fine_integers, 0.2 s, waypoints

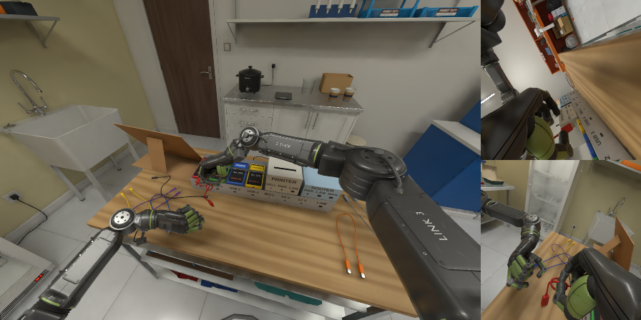R 479 139 205, -30 19 -94, 16 98 15, 0, tips 19 40 105, 20 49 106, 7 45 62, -10 43 56, -22 42 51. L 434 181 109, 79 -56 -26, 58 81 1, 16, tips 17 -25 107, 17 -69 108, 6 -43 74, -10 -41 66, -21 -39 59. Base. Head 4 39. Camera 109 8 627, 77 5 -63, 7 -100 0
47885,13921,20482,-1921,-28097,-2451,0,1866,4039,10514,1971,4927,10625,682,4482,6240,-992,4304,5580,-2158,4177,5054,43395,18063,10917,5705,17621,-4302,1631,1707,-2476,10653,1735,-6891,10764,648,-4323,7422,-971,-4071,6616,-2123,-3886,5948,0,0,0,670,6798

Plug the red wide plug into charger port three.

47895,13963,20484,-1919,-28097,-2442,0,2089,5931,9204,2367,3134,9294,677,4487,6238,-1005,4319,5564,-2132,4147,5070,43836,18008,10728,5986,17410,-4895,1627,1714,-2433,10657,1737,-6896,10760,648,-4324,7433,-973,-4074,6632,-2057,-3883,5883,-1,4,-2,670,6798
